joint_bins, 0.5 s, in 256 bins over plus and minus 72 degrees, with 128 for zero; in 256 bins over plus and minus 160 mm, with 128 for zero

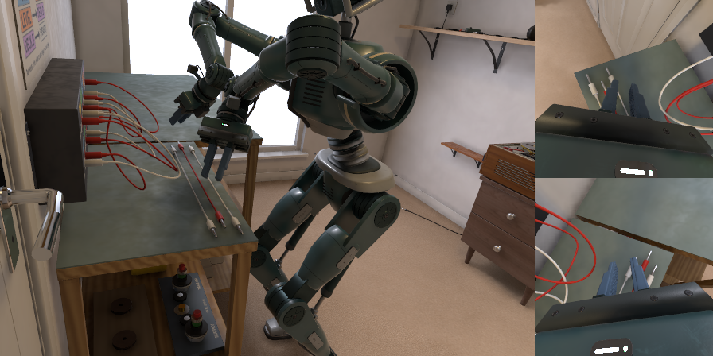R joints 114 28 -121 125 -109 99 -31, 423 -205 110, 43 -55 -72, -81 -58 -4, 23. L joints 113 26 -120 123 -108 99 -31, 426 191 110, 43 54 -72, 80 -59 4, 20. Torso joints 316. Base. Camera 647 913 448, -40 -82 -41, -91 39 11

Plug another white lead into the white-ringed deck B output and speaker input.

113 116 130 96 149 138 150 54 117 124 124 101 144 134 146 47 128 128 128 128
